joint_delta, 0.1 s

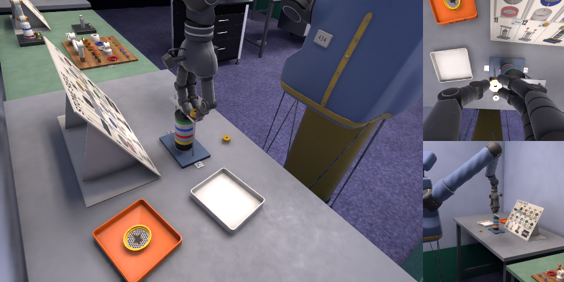R joints 132 17 -124 112 -57 30 -88, 681 -11 1001, 0 0 -100, 0 -100 0, 14, tips 0 -18 176, 15 16 178, -15 20 178. Torso joints 578. Base. Camera 968 431 1347, -47 -60 -65, -82 56 8

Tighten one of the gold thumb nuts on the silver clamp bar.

R484509523497472494732486t500517493i500487495m500487496 T499 B500500500
